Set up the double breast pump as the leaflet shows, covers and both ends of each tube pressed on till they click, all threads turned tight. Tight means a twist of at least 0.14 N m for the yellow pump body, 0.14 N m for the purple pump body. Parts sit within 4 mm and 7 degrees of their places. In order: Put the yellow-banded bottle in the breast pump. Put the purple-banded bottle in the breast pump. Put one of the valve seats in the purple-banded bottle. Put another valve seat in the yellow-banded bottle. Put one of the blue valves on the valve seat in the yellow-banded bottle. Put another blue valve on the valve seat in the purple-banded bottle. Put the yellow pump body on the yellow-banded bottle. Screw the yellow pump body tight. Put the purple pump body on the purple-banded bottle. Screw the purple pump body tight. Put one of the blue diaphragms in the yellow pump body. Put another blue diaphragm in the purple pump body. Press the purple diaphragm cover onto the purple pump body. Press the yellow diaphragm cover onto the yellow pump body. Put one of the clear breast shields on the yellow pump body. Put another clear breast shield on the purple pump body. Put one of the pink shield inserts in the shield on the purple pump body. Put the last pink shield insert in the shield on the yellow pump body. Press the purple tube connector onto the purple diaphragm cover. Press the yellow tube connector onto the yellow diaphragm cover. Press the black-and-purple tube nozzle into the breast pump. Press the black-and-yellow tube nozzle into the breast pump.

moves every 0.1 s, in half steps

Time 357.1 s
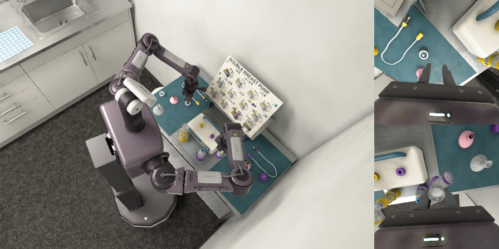C564 R570843373500600500565499424037e565746305 L524858466500600499491499400028e463747478

R470476505500426500500 L504544550502428499500
R470476505499426503500 L502548544502428499500
R472476505499426503500 L504550537500430500500
R471478503500426500500 L504548526500436500500
R469480503500426500500 L502542516502448499500
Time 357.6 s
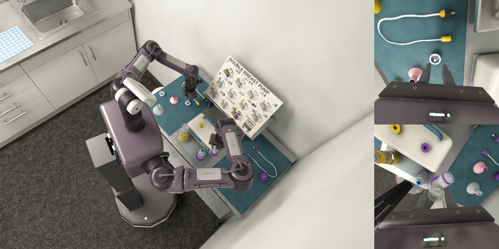C564 R562837375500600499599500486037e565738308 L525872477500600499553500415028e465757476

R469480503500426500500 L498528505502468499500
R470478505500426500500 L497510499500488500500
R468480506501426502500e494474517 L499500498500496500500
R467484504501426502500e492474518
R468486506500426500500
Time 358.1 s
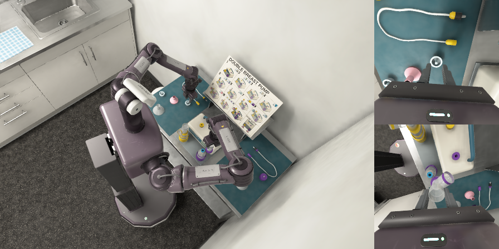C564 R554832377500600499584500554037e563731311 L525875477500600499562500422028e465761475

R466490507500426500500
R467500504500426500500e498498518
R471510503500428500500
R479518502501434502500
R489520500501444502500
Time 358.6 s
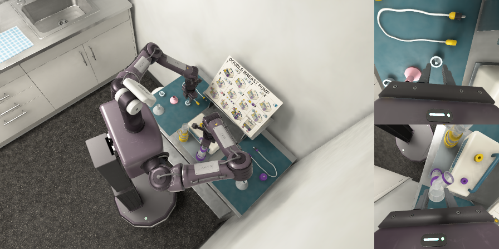C564 R547834379500600499532501595037e562729316 L525875477500600499562500422028e465761476

R495514498500466500500
R499506496500486500500
hold
R499498496502498499500
hold
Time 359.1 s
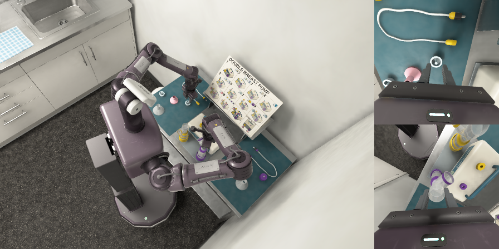C564 R546835379500600500520500598037e562729317 L525875477500600499562500422028e465761476

hold
R499500498
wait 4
R499498496
R498498494 L498498494
hold
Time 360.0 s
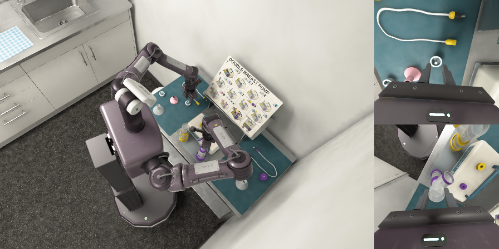C564 R546835379500600500520500598037e562729317 L525875477500600499562500422028e465761476

R500498494
hold
hold
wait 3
R497502499
R500506500498500501500
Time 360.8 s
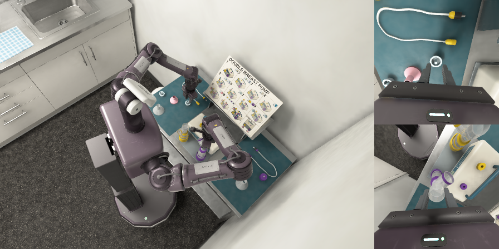C564 R546836379500600500520500598037e562729316 L525875477500600499562500422028e465761476

R500512500
R499514498
R499514496
R498512494
R499514496
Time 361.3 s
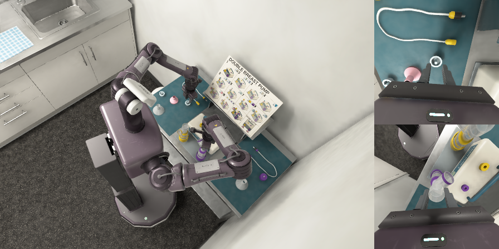C564 R546840379500600499520501598037e563732318 L525875477500600499562500422028e465761476

R499518496
R499524496
R499526498
R499518498
R499510496500504500500
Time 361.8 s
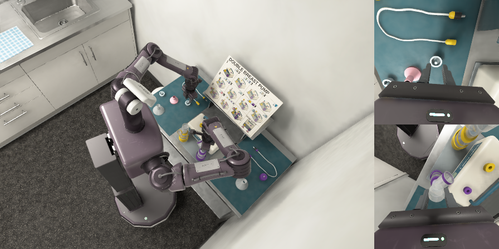C564 R547845379500600499520501598037e563735320 L525875477500600499562500422028e465761476

R499506496502528499500
R499506496502558499500
R499508496500584500500
R499508496500602500500
R499508496500608500500
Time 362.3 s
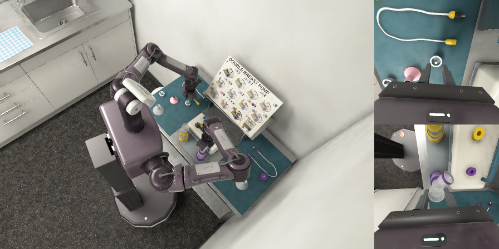C564 R546846379500600499572501569037e564740318 L525875477500600499562500422028e465761475

R499508496500610500500e503528492
R499508496502610499500
R499508496502608499500
R499508496500610500500
R499508496500610500500
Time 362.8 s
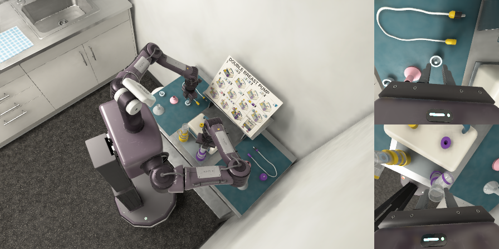C564 R546846379499600499596501474037e565747314 L525875477500600499562500422028e466761475

R499508496500610500500
R499508496500610500500e500516496
R499508496500610500500e500502504
R499508496500610500500e500504500
R499508496500610500500e500504500
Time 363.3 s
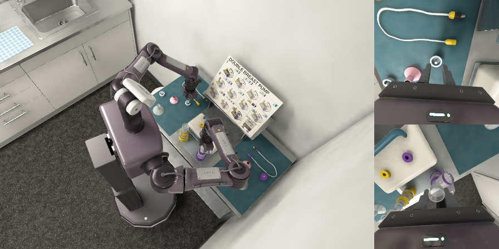C564 R546846379499600500516500401037e565750313 L525875477500600499562500422028e465761475

R499508496500610500500e500502504
R499508496500610500500e499514503
R499508496500610500500e500504504
R499508496500610500500e500502504
R499508498500608500500e500506504
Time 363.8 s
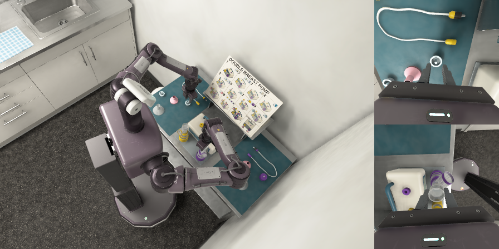C564 R546846379500600500430501429037e565750313 L525875477500600499562500422028e465761475

R499508496500608500500e500504504
R500508496500610500500e500504504
R500508496502610499500e500500504
R500508496502610499500e500506500
R500508496500610500500e500504504
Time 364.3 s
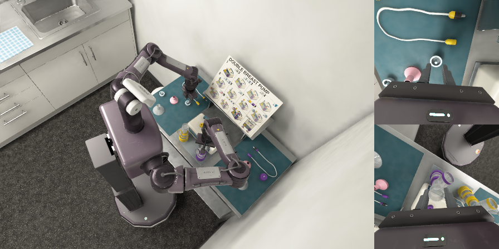C564 R546846379501600500406501534037e565750314 L525875477500600499562500422028e465761475

R500508496500606500500e500504504
R499508496500586500500e500508500 L499498498
R499508496500562500500e500510500
R499506496500534500500e500508500
hold
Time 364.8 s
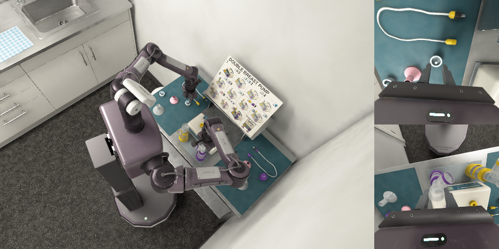C564 R546846379501600499440501580037e565751314 L525875477500600499562500422028e465761476

hold
hold
R499504496
R499500496500500500513
hold
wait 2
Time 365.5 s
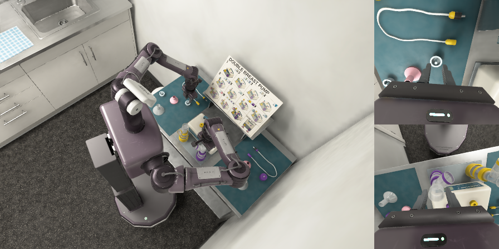C564 R547846379500600499440501580046e565751314 L525875477500600499562500422028e465761476

hold
hold
R499496496
R499488496
R499480498
R499484498
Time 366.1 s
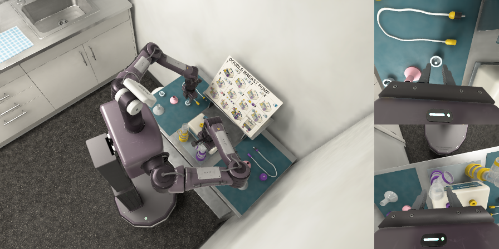C564 R546844379500600499440501580050e565750314 L525875477500600499562500422028e465761476

R499494496502496499500
R499500496500472500500
R499500496500442500500
R499500498500416500500
R499498498500398500500e499476509
